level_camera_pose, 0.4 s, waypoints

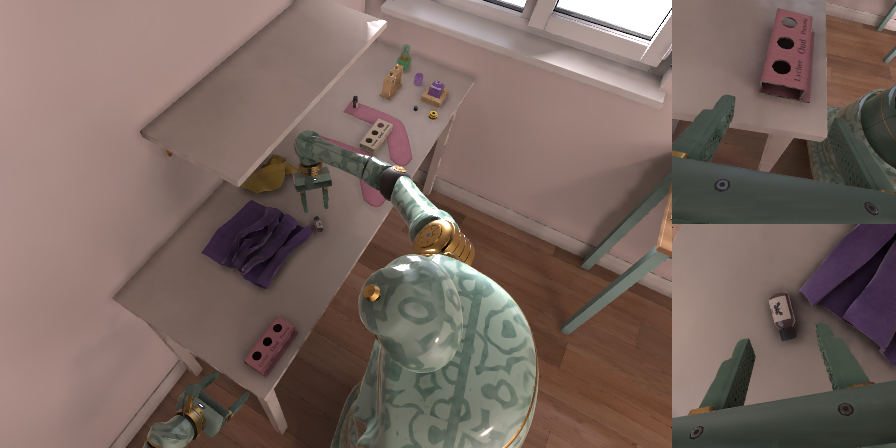R -39 1154 835, 11 91 -40, -97 1 -24, 55. L -237 1140 277, 44 58 69, 84 1 -54, 83. Base. Camera 1226, 2 83 55, 100 -2 0
R490789459511591460403501476055 L441785319544558569584501446083 B500500500

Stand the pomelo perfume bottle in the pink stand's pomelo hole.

R490789460511591461403501476055 L441785319543557569584501446083
